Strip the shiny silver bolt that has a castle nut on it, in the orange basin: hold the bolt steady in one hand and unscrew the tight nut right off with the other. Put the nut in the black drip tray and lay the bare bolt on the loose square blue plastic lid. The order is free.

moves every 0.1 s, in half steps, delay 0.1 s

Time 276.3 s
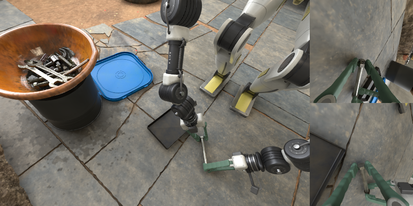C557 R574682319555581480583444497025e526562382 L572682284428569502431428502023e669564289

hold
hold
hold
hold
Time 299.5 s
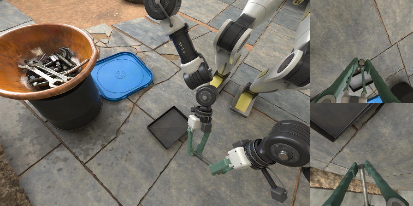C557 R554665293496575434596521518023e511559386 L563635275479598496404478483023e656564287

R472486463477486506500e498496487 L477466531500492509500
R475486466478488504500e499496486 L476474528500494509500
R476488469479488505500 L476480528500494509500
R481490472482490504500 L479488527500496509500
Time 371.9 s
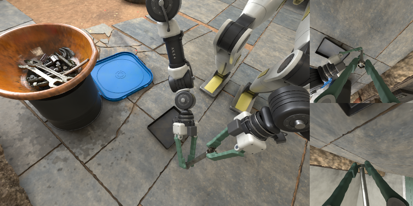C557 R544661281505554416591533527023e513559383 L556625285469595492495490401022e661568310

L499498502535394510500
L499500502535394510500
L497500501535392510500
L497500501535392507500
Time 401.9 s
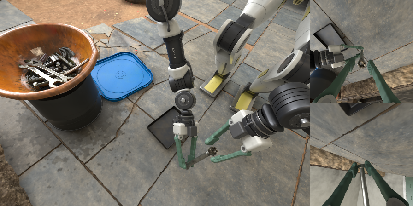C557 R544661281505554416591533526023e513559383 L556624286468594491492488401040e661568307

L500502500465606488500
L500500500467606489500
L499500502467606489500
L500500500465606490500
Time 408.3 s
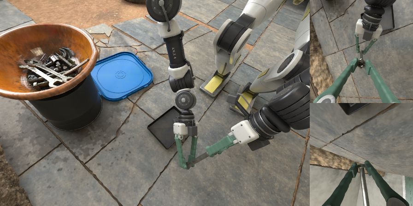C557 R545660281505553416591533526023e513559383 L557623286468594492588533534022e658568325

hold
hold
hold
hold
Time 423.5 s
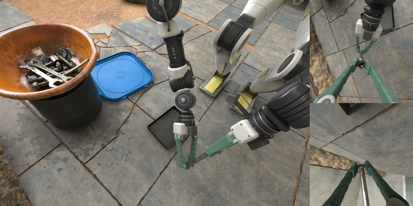C557 R545660281505553416591533526023e513559383 L557623286468594491588533534022e659568324

hold
hold
hold
hold
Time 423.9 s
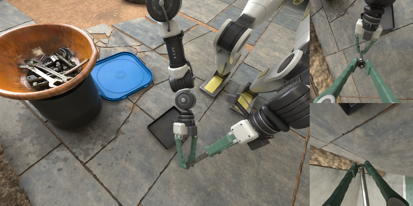C557 R545660281505553416591533526023e513559383 L556623286468594491588533534022e659568324

hold
hold
hold
hold
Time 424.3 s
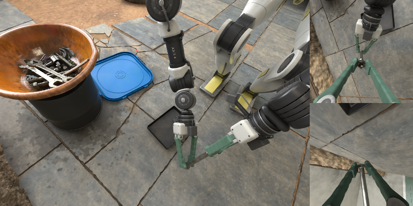C557 R545660281505553416591533526023e513559383 L556623286468594491588533534022e659568324

hold
hold
hold
hold
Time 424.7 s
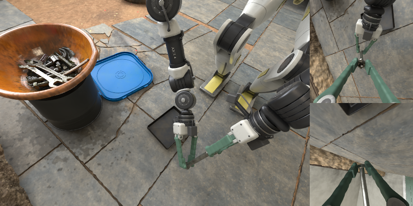C557 R545660281505553416591533526023e513559383 L556623286468594491588533534022e659568324

hold
hold
hold
hold
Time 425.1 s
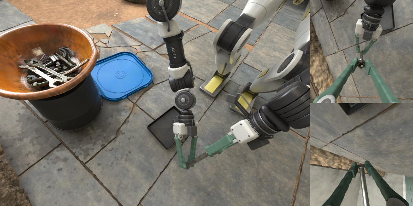C557 R545660281505553416591533526023e513559383 L556623286468594491588533533022e659568324

hold
hold
hold
hold
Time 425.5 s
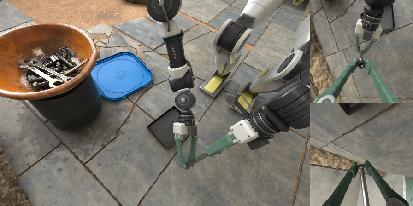C557 R545660281505553416591533526023e513559383 L556623286468594491588533533022e659568324

hold
hold
hold
hold
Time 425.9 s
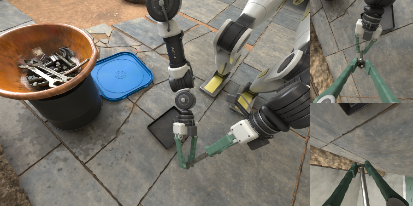C557 R544660281505553416591533526023e513559383 L556623286468594491588533533022e659568324

hold
hold
hold
hold
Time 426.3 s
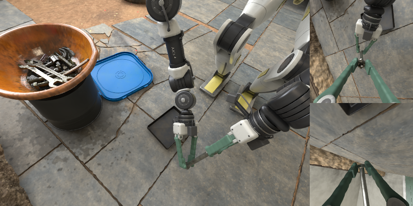C557 R545660281505554416591533526023e513559383 L556623286468594491588533533022e659568324

hold
L500500500501500498518
L500502500498504499500
L500502500488532496500
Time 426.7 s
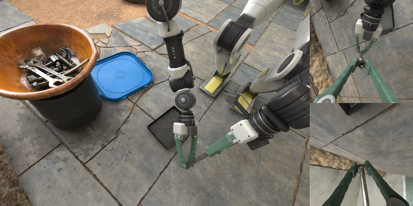C557 R544661281505554416591533526023e513559383 L556623286469595492589532533028e659568324

L500502500479566493500
L501500498471590491500
L500500500468600492500
L500500500466606491500
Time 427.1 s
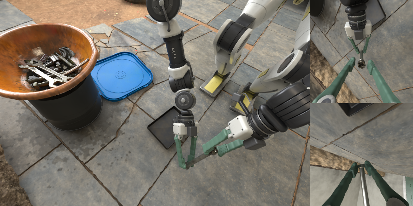C557 R544661281505554416591533526023e513559383 L556623286469595491594529480040e661569319

L499500502466608491500
L501500498465606490500
L500500500466606491500e499500468
L499500502466608491500
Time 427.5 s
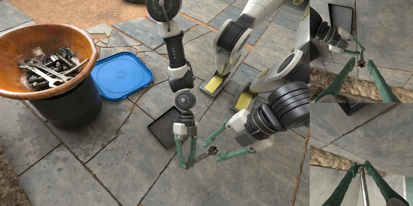C557 R544661281505554416591533526023e513559383 L556623286469595491551508414040e662568312

L500500500466608491500
L500500500466606491500
L500500500465606488500
L499500502465606488500
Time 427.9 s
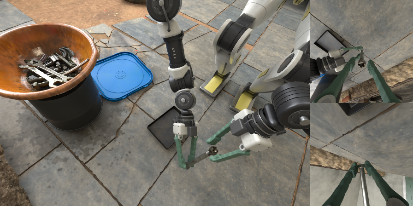C557 R544661281505554416591533526023e513559383 L556623286468594491474482405040e660568303

L499500502467606489500
L500502500466606491500
L499502502466608491500
L500502500465606488500
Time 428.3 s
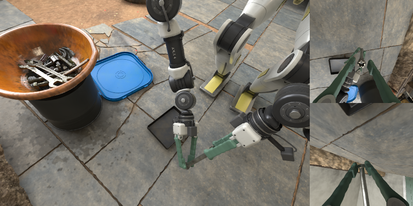C557 R544661281505554416591533526023e513559383 L556623286468594491415467459040e658564287

L500500500465606488500
L500500500467606489500
L500500500467606489500
L500500500467608489500
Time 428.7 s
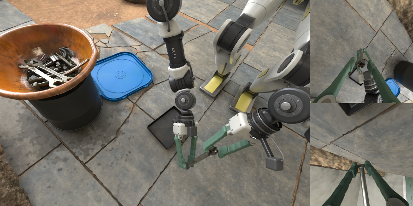C557 R544661281505554416591533526023e513559383 L556623286469595491412475539040e653556269

L500500500466608491500
L500500500466606491500
L499500502467604489500
L500500500469596490500
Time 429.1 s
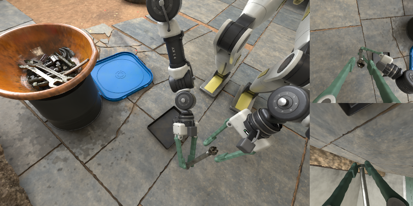C557 R544661281505554416591533526023e513559383 L556623286468594491467498594040e647546256

L500500500474582493500
L500500500487548495500
L498498499496518498500
hold
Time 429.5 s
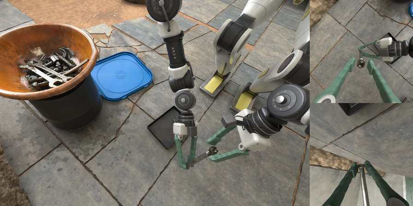C557 R544661281505554416591533526023e513559383 L556623286469595492514513598040e644541251

L500500500
L500500500500498500500
hold
hold
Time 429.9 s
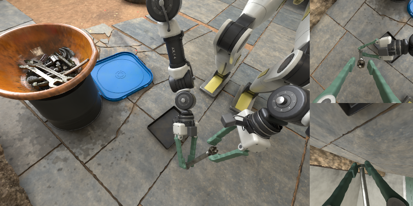C557 R544661281505554416591533526023e513559383 L556623286469595492514513598040e644541251

hold
hold
hold
hold
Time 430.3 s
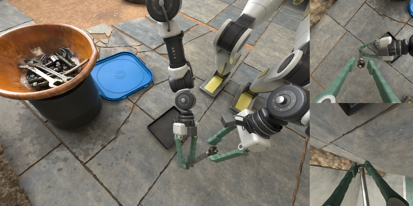C557 R544661281505554416591533526023e513559383 L556623286469595492514513598040e644541251

L500500500500500500460
hold
hold
hold
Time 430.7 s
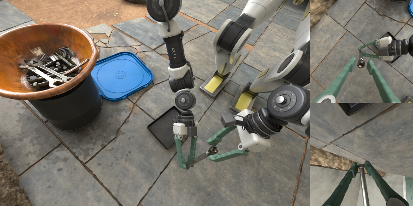C557 R544661281505554416591533526023e513559383 L556623286469595492514513598027e644541251

hold
hold
hold
hold
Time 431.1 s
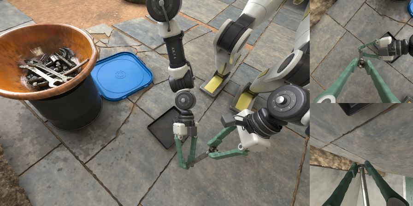C557 R544661281505554416591533526023e513559383 L556623286469595492514513598022e644541251

hold
L500500500508476502500
L500500500518444505500
L499500502528418508500
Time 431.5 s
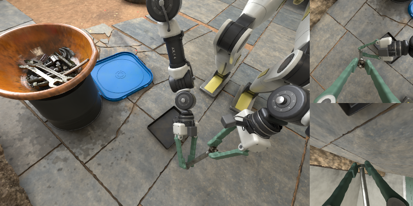C557 R544661281505554416591533526023e513559383 L556623286469595492508511599022e645542252

L502500501532402508500
L502500501534394509500e527550560
L500500500535392510500
L500500500535392510500
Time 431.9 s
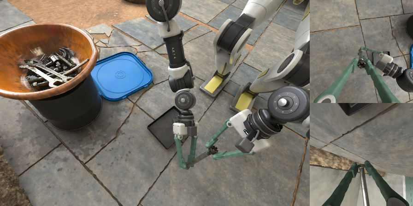C557 R544661281505554416591533527023e513559383 L556623286468594491436485575022e652553265

L500500500536392508500
L501500503536394508500
L501500503535394510500
L499500502534392509500
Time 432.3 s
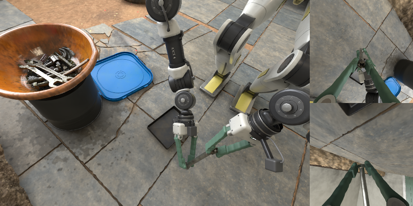C557 R544660281505554416591533526023e513559383 L556623286468594492405468502022e656562281

L500500500535392507500
L500500500536392508500
L502500501536392508500
L499500502535394510500
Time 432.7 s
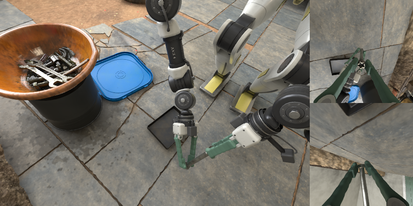C557 R544661281505554416591533527023e513559383 L556623286468595492438473427022e659567300

L499500502535394510500
L499500502535394510500
L499500502536392508500
L499500502535392510500
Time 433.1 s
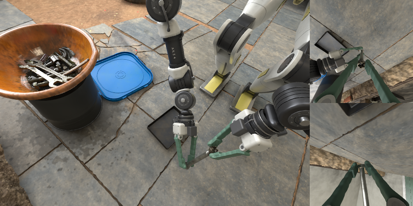C557 R544661281505554416591533527023e513559383 L557623286468595491511495401022e661569311

L499498502535394510500
L499500502535394510500
L497500501536392508500
L499498502535392510500
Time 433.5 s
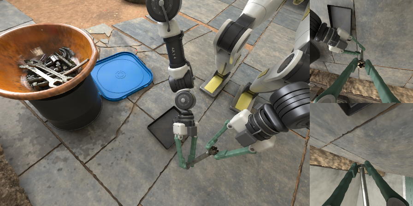C557 R544661281505554416591533526023e513559383 L557623286468595492577521440022e662569318

L499496502534394509500
L499496502532402508500
L499496502528414506500
L502496501520442504500
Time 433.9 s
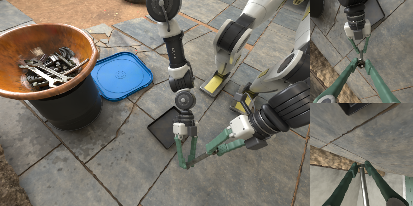C557 R545660281505553416591533526023e513559383 L557623286468594491593533515022e660569322

L502496501508476502500
hold
L498498499500500500500
hold
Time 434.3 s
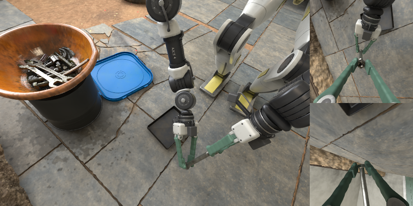C557 R544661281505554416591533526023e513559383 L557622286469595491588532534022e659569323

hold
hold
hold
hold
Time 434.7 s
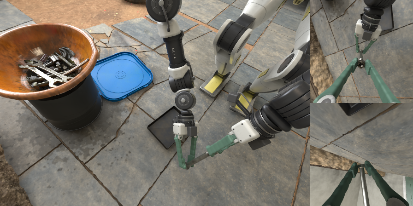C557 R544661281505554416591533526023e513559383 L557622286469595492588532534022e659568323

hold
hold
hold
hold
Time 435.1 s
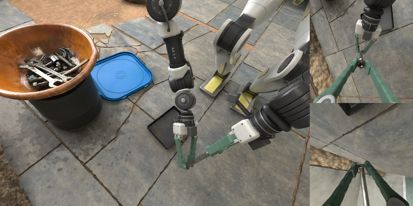C557 R544661281505554416591533526023e513559383 L557622286469595492588532534022e659568323

hold
hold
hold
hold
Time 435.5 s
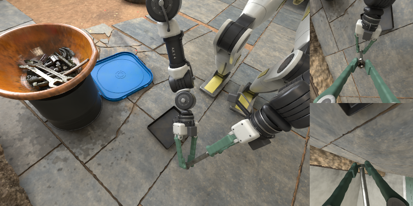C557 R544661281505554416591533526023e513559383 L557622286469595492588532534022e659568323

hold
hold
hold
hold
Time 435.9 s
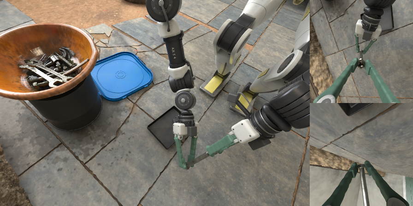C557 R544661281505554416591533526023e513559383 L557622286469595492588532534022e659568323

hold
hold
hold
hold
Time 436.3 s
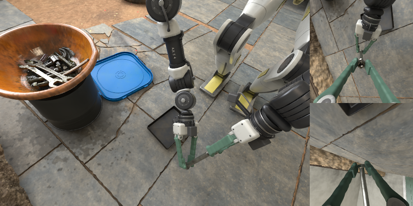C557 R544661281505554416591533526023e513559383 L557622286469595492588532534022e659568323

hold
hold
hold
hold
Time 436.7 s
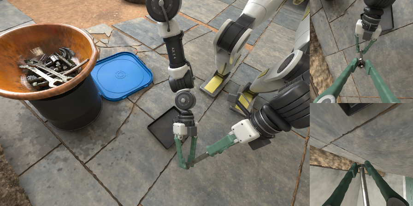C557 R544661281505554416591533526023e513559383 L557622286469595492588532534022e659568323

hold
hold
hold
hold
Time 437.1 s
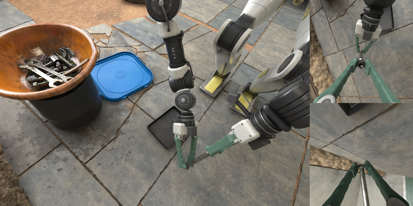C557 R544661281505554416591533526023e513559383 L557622286469595492588532534022e659568323

hold
hold
hold
hold
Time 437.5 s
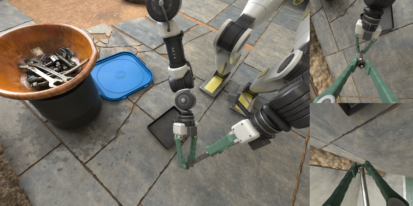C557 R544661281505554416591533526023e513559383 L557622286469595492588532534022e659568323

hold
hold
hold
hold
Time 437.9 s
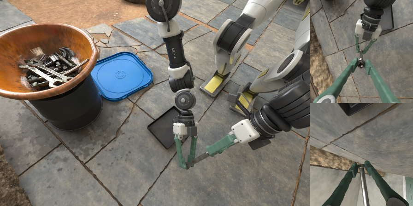C557 R544661281505554416591533526023e513559383 L557622286469595492588532534022e659568323

hold
hold
hold
hold
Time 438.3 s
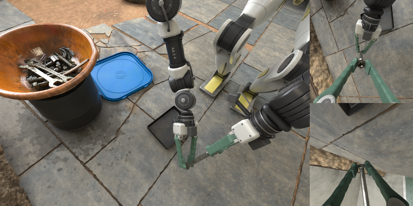C557 R544661281505554416591533526023e513559383 L557622286469595492588532534022e659568323

hold
hold
hold
hold
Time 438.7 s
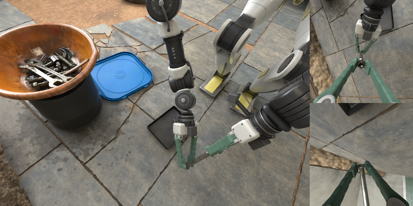C557 R544661281505554416591533526023e513559383 L557622286469595492588532534022e659568323

hold
hold
hold
hold
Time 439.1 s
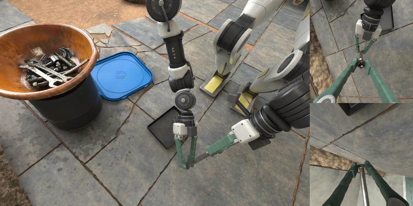C557 R544661281505554416591533526023e513559383 L557622286469595492588532534022e659568323

hold
hold
hold
hold
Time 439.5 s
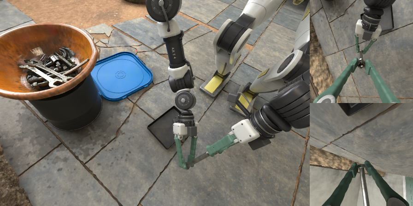C557 R544661281505554416591533526023e513559383 L557622286469595492588532534022e659568323

hold
hold
hold
hold
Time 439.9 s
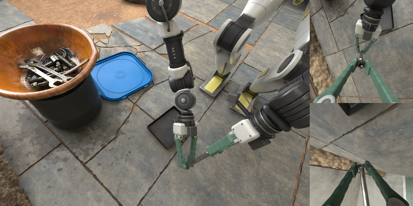C557 R544661281505554416591533526023e513559383 L557622286469595492588532534022e659568323

hold
hold
hold
hold
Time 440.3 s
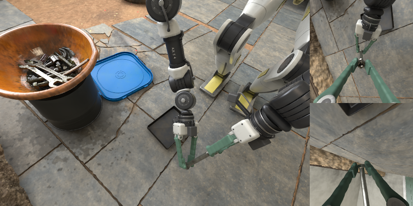C557 R544661281505554416591533526023e513559383 L557622286469595492588532534022e659568323

hold
hold
hold
hold
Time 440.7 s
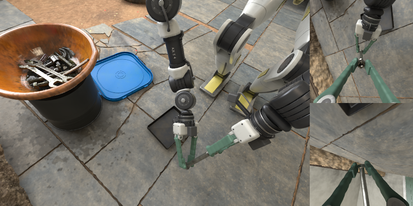C557 R544661281505554416591533526023e513559383 L557622286469595492588532534022e659568323

hold
hold
hold
hold
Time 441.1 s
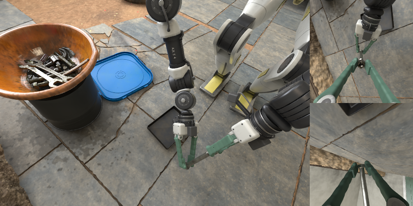C557 R544661281505554416591533526023e513559383 L557622286469595492588532534022e659568323

hold
hold
hold
hold
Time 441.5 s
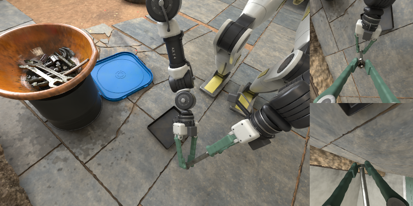C557 R544661281505554416591533526023e513559383 L557622286469595492588532534022e659568323

hold
hold
hold
hold
